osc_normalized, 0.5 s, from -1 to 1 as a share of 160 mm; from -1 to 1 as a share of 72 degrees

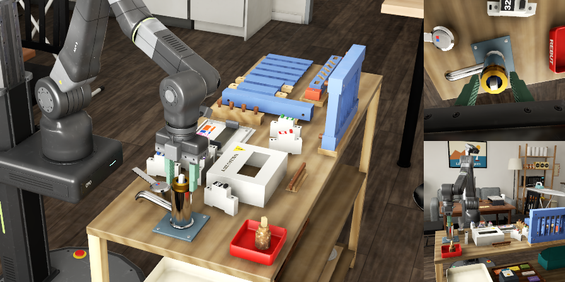R 546 -238 969, 0 0 -100, 99 -12 0, 51. Base. Camera 1131 -1415 1773, -35 81 -47, 91 41 2

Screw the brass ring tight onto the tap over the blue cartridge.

[0.004, 0.001, 0.002, 0.002, -0.005, 0.342, 0.07, 0.000, 0.000, 0.000]
